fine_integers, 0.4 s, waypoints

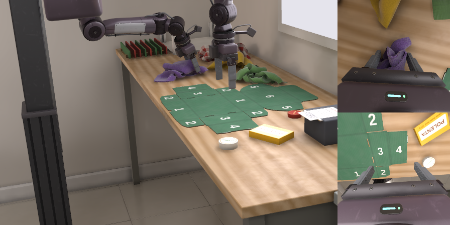R 470 -283 151, 0 0 -100, 0 -100 0, 110. L 558 389 40, 36 17 -92, 14 -98 -13, 70. Base. Camera -52 -1795 585, 20 93 -31, 97 -24 -7
47048,-28271,15089,-31406,10,44,11000,55774,38876,3999,-29303,-1759,-5610,6959,0,0,0

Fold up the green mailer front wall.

46866,-28040,15117,-31323,-333,-10,11000,53894,37689,11038,-29083,-1563,-6971,6959,-1,4,3
